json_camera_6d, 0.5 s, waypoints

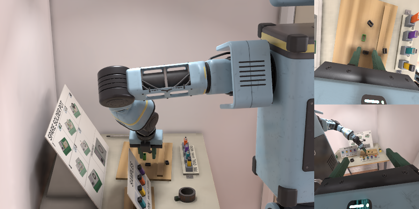R 546 -110 1775, -99 8 7, 2 -46 89, 110. L -33 179 1856, 4 65 76, 100 2 -7, 33. Base. Camera 955, 1 -92 -40
{"right": {"position": [0.546, -0.110, 1.775], "rotation": [-0.100, -0.886, -0.454, 0.022, -0.458, 0.889], "gripper": 0.110}, "left": {"position": [-0.033, 0.179, 1.856], "rotation": [0.064, -0.759, 0.647, 0.997, 0.025, -0.069], "gripper": 0.033}, "base": [0.000, 0.000, 0.000]}

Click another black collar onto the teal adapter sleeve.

{"right": {"position": [0.546, -0.110, 1.776], "rotation": [-0.100, -0.886, -0.453, 0.022, -0.457, 0.889], "gripper": 0.110}, "left": {"position": [-0.033, 0.202, 1.867], "rotation": [0.072, -0.762, 0.643, 0.997, 0.034, -0.072], "gripper": 0.033}, "base": [0.000, 0.000, 0.000]}
